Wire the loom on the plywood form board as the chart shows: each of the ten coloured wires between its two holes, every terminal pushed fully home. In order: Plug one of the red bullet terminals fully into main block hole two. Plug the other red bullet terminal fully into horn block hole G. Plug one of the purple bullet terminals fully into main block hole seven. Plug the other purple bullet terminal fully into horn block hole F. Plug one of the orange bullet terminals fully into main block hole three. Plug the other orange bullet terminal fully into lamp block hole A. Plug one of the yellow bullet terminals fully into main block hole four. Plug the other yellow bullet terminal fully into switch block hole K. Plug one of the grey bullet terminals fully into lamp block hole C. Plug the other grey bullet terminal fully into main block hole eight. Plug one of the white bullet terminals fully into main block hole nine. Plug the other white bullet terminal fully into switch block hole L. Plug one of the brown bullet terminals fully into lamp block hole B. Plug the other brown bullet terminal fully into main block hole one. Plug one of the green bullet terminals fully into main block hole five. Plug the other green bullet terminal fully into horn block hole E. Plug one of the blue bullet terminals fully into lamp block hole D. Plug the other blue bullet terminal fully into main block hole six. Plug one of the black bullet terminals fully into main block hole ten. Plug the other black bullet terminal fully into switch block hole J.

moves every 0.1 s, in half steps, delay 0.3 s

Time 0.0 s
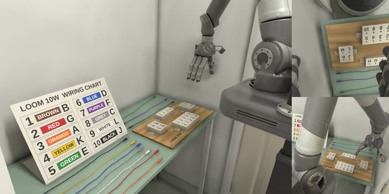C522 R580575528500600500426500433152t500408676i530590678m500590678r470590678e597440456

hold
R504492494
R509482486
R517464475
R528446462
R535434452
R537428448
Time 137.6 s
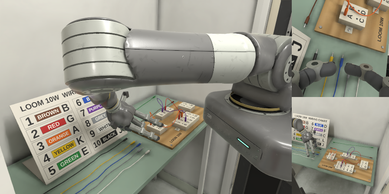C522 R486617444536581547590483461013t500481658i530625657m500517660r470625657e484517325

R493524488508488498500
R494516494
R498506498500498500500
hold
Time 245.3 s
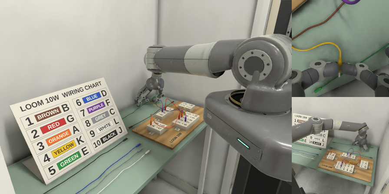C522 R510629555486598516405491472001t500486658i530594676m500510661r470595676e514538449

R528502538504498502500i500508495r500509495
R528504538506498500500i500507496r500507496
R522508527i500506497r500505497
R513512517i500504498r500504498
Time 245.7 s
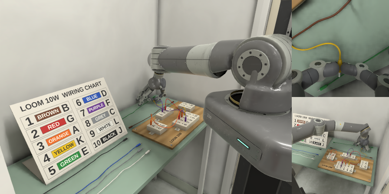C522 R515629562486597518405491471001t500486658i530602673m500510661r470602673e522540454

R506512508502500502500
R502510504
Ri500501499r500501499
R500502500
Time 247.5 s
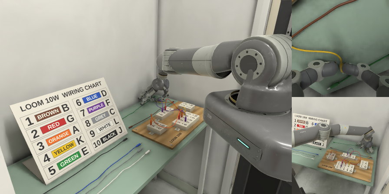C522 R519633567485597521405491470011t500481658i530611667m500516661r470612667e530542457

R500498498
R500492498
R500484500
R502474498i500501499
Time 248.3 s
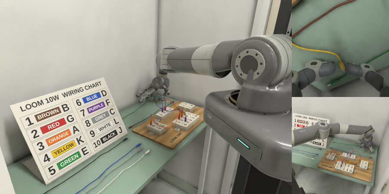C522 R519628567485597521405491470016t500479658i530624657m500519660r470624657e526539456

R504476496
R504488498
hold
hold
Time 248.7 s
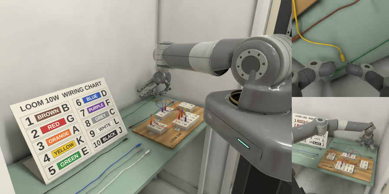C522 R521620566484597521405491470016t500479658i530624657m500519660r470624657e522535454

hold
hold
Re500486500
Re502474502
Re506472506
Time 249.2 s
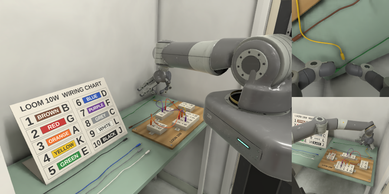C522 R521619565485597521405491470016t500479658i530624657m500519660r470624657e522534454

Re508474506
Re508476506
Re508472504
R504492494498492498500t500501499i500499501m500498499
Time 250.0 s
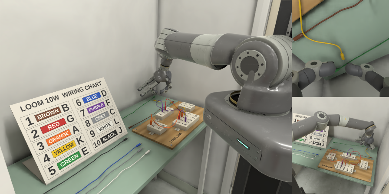C522 R523617564484597518407492463014t500480658i530623658m500517659r470623658e525524457

R525470477490464495500i500492506r500492506
R525468477490464493500t500499501i500505496m500502502r500505496
R525470477490464493500
R525470479490464493500
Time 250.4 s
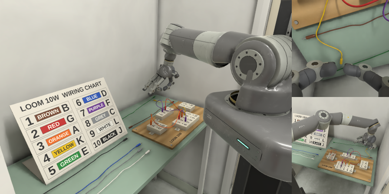C522 R528610559485599506421491440009t500482656i530616664m500514658r470616664e529520459

R527470478490464491500
R527470478493464490500
R523470477493466490500
R525470477495466490500
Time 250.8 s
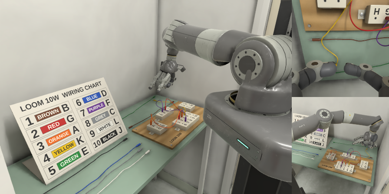C522 R535604554490599496440491421013t500481658i530624658m500517660r470624657e533517460

R527472478495464490500
R527472476495464490500
R525472477495464490500
R525472477497464490500
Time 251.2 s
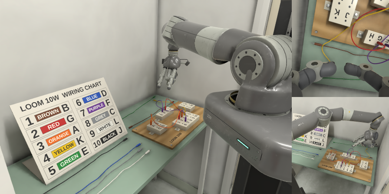C522 R541597549500600491463491407013t500481658i530624657m500517660r470624657e530513459

R527474476497464488500
R528474474499466488500
R528474474499466488500
R527474476499464488500
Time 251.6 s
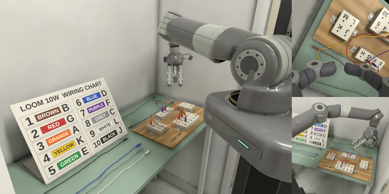C522 R547591544510599489489491401013t500481658i530624657m500517660r470624657e523509455

R528476474501464488500
R524484473501464488500
R519498475503464488500
R509514484503464488500
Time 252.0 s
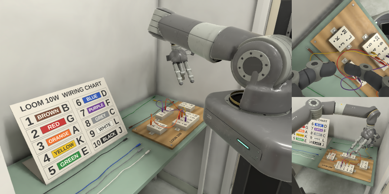C522 R553586539521598494516490402013t500481658i530624657m500517660r470624657e513506448

R490528499503464488500
R479534513505464488500
R475536517505466488500
R475532517507466488500
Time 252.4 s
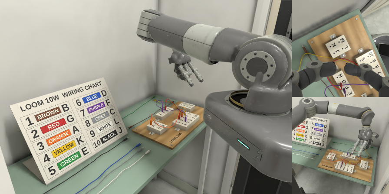C522 R555588536529596503542490410013t500481658i530624657m500517660r470624657e504510441

R473530516509464490500e470526472
R475530517508464492500
R475530519508464492500
R475530521508464492500
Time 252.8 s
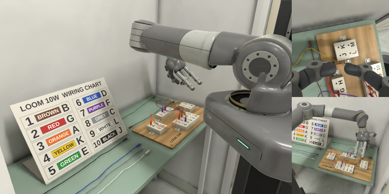C522 R549595540534593516564489424013t500481658i530624657m500517660r470624657e497517436

R473528520508464492500
R473530518510464493500
R473528520510464495500
R473528520510464495500
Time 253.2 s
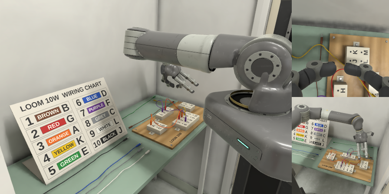C522 R544602545533589530582489444013t500481658i530624657m500517660r470624657e493523431

R473528520512464497500
R473528520512464497500
R473526520512464497500e495526490
R471528520510464499500
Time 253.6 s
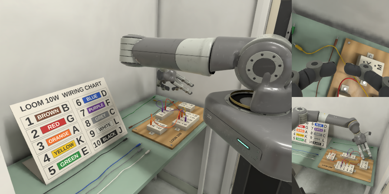C522 R537608550526585546594489467013t500481658i530624657m500517660r470624657e490528426

R473528520512464499500
R473526522512464501500
R471526522512462501500
R471526524512462503500
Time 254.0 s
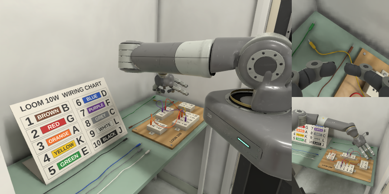C522 R531614555514580558599488493013t500481658i530624657m500517660r470624657e489533425

R473526522512464503500e516552509
R473524522510468503500e518552509
R471526522508476502500e519540513
R477518517506484502500e515522513
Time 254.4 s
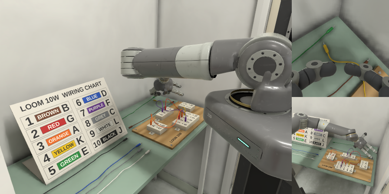C522 R525619560496575566597488519013t500481658i530624657m500517660r470624657e492540426

R490510505e508512506
Re502504502
R500498500500500502500
hold
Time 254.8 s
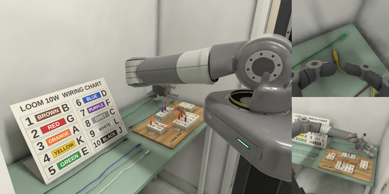C522 R520623564487573567594488531013t500481658i530624657m500517660r470624657e495546428

hold
R496506506
R493516514
R491528525
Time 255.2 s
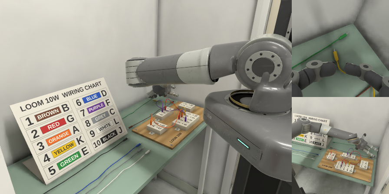C522 R520623564487573567594488531013t500481658i530624657m500517660r470624657e495546428

R488536533500502500500
R492536530
R493530520
R496522508
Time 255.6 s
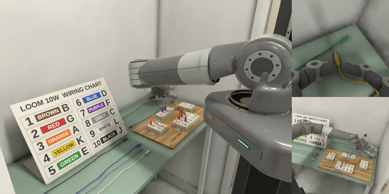C522 R518629569487573567594488531013t500481658i530624657m500517660r470624657e499549432

R500516502
R500510500
R500506500
hold
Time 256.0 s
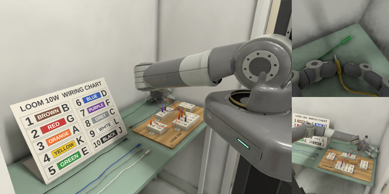C522 R517634572487573567595488530013t500481657i530624657m500517660r470624657e502552434

hold
Rt500503501m500496500
Rt500504501m500495500
Rt500504501m500495500
Rt500504501m500495500
Rm500495500
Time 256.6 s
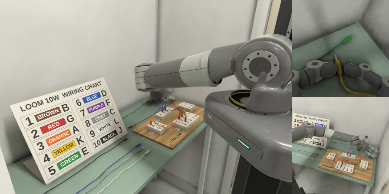C522 R517634572487573567595488530008t500483657i530624657m500514660r470625657e502552434

Rt500503501m500495500
Rt500500499m500497498r500499501
Rt500503497i500494505m500492494r500494506
Rt500506495i500493506m500487490r500493506
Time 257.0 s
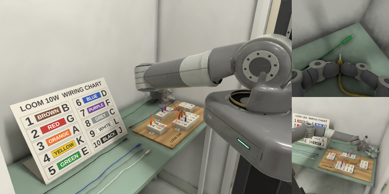C522 R517634572487573567595488530002t500486658i530624657m500511661r470625657e502552434

Rt500507495i500492506m500487491r500493506
Rt500509496i500492506m500486492r500493506
R500502500i500492506r500492506
R500498500i500492505
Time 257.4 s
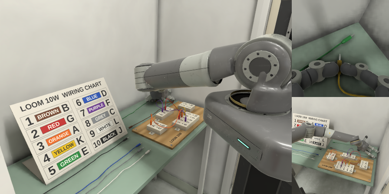C522 R517634572488573568595488530002t500485657i530618662m500510660r470623659e502553434

R498490500i500492505m500486491r500492506
R498480500i500492505r500492506
R498470500i500492505r500492506
R500464500t500506497i500492505m500490494r500492505
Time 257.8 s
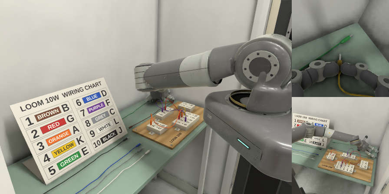C522 R517633572488573568594487530001t500486658i530608669m500510661r470617663e502552434

R500470500t500503498i500492504m500493496r500492505
R500480500r500492505
R500490500r500492505
Ri500497501r500492504
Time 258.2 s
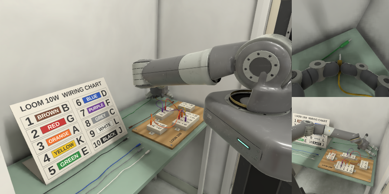C522 R517627572487573567595488530001t500486658i530599675m500510661r470608670e500548434

hold
hold
R500494492t500504497m500492495r500496501
R503488484r500497501
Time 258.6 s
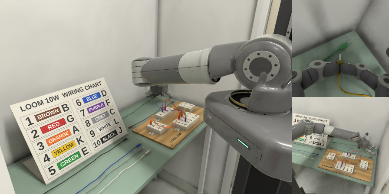C522 R517625572487573567595488530001t500485658i530595676m500510661r470598675e500547434

R501484480t500505497m500491495
R503484480
R503486480
R503486480
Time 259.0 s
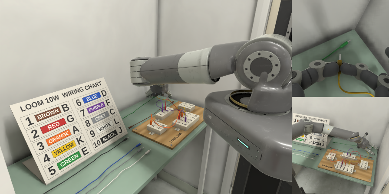C522 R517623569487573568595488530001t500485658i530594676m500510661r470595676e497546432

R505486482494510498500
R505486482488520497500
R503486480486528497500t500506497
R505486480482532497500t500507497i500501500m500489494
